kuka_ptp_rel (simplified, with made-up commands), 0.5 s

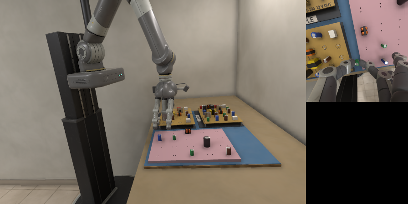R joints 6 37 -1 122 -5 25 73, 501 -48 86, 0 0 -100, 5 -100 0, 9, tips 0 -17 175, 30 106 171, 0 15 178, -30 106 171. Torso joints 901. Base. Camera 780 -785 381, -42 87 -26, 91 40 -10

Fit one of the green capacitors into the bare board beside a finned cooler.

PTP_REL {A1 7.72, A2 -1.12, A3 11.57, A4 4.56, A5 -18.79, A6 -2.22, A7 -33.92}
GRIP(0.0)
